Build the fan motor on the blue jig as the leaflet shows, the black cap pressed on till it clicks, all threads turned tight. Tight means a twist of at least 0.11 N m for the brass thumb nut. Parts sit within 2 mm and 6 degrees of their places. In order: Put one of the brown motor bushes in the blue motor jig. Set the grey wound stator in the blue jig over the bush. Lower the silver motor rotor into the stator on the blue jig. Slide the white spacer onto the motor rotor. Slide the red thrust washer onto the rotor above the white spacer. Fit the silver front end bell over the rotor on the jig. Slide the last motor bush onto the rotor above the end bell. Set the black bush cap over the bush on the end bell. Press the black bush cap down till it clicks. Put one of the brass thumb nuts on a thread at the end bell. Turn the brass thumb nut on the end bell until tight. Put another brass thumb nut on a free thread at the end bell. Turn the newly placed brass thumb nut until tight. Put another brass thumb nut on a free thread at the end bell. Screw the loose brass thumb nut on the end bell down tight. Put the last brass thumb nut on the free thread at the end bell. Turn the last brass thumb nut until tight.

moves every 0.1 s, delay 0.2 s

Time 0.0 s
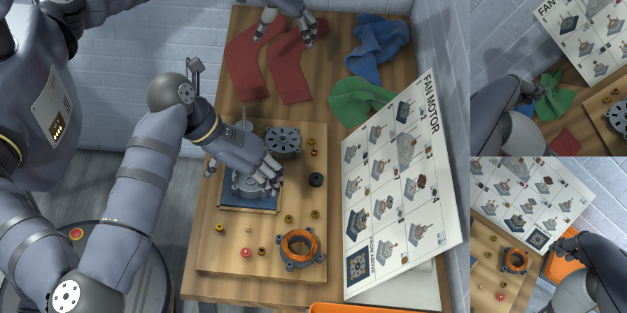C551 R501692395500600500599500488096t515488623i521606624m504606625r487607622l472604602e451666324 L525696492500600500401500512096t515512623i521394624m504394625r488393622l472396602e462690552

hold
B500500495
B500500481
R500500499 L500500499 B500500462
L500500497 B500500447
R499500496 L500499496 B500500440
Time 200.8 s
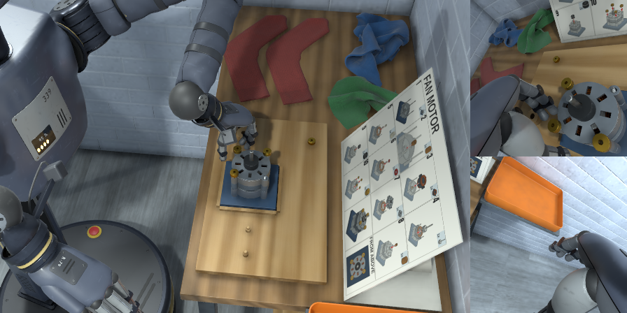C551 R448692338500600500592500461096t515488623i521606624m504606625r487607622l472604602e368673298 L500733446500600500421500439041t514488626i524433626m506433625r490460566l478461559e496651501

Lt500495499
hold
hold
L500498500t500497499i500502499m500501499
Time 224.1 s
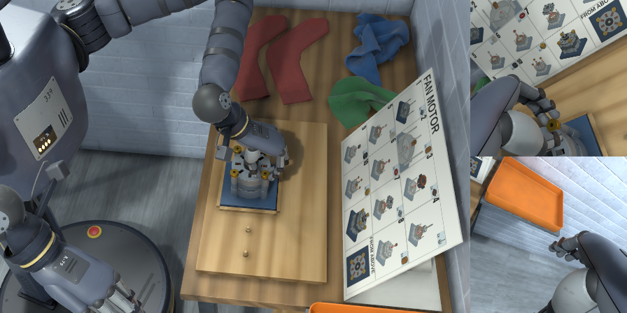C551 R449692338500600500592500462096t515488623i521606624m504606625r487607622l472604602e368673298 L514732427501600499400501496015t516469624i524440625m506440625r490458556l478458551e498660504

Lt499503500i500495500r500501503l500501503
Lt499502500r500502507l500501504
Li500498500r500500505l500501503
Lr500501503l501503504
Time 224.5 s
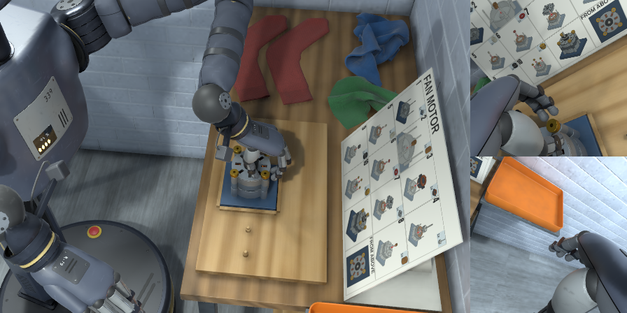C551 R449692338500600500592500462096t515488623i521606624m504606625r487607622l472604602e368673298 L514732427501600499400501496025t515473625i524434625m506433625r490459559l478459554e498660504

L505501501501500501500r500500502l501502503
L509501502r500500502l501500504
L509500505r500500502l500500502
L508500508r500500502l500500501
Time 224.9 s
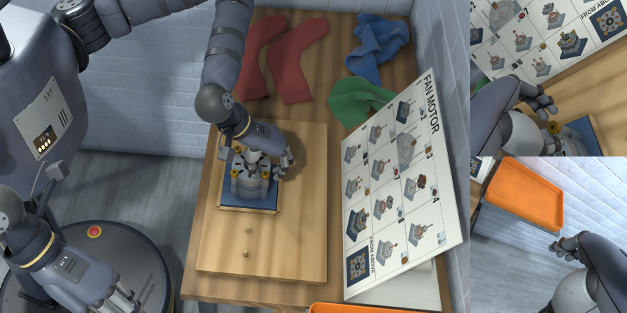C551 R449692338500600500592500462096t515488623i521606624m504606625r487607622l472604602e368673298 L515732427500600500400500496026t515474625i524433625m506433625r490459563l479462558e498660504

L509500508t499496499
L510500506t499493499
L511500502t499491499
L511500497t501490498
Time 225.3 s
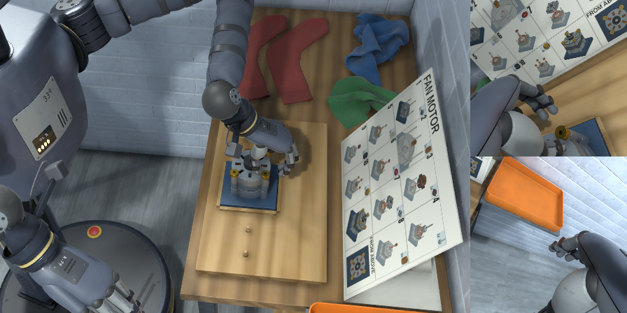C551 R448692338500600500592500462096t515488623i521606624m504606625r487607622l472604602e368673298 L519732430500600500400500496033t514480625i524433625m506433625r490459566l479461559e497661507

L508500493t503490498
L505500490
L500500488t505497500
L497500489t503500501
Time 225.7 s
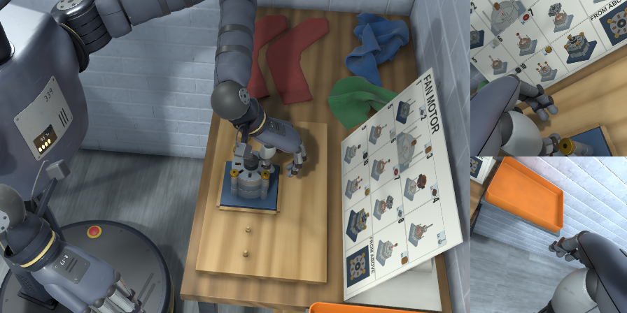C551 R449692338500600500592500462096t515488623i521606624m504606625r487607622l472604602e368673298 L523732428500600500400500496022t514469623i524433625m506433625r490459566l479461559e497662506

L494500493t502502501
L493500496t501504501
L491500499t499505501
L490500502t498507501e499496501
